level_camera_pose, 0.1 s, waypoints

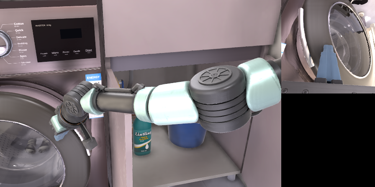R -226 462 671, -42 75 51, -75 3 -66, 0. Camera 973, 0 44 90, 100 0 0
R443615418458575551425503434000

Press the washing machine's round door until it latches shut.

R443615425458573553424504435000
